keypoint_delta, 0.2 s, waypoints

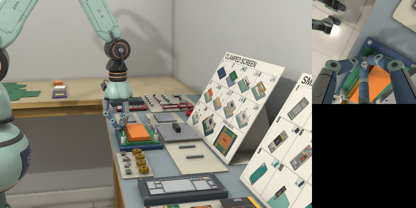R -127 367 1240, 0 100 0, 99 0 16, 9, tips 0 -11 146, 12 7 146, -11 6 146. Base. Camera 410, 0 24 97, 100 1 0

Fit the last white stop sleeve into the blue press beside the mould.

R499505500509500501491500498t500500500i500500500m500500500 B500500500
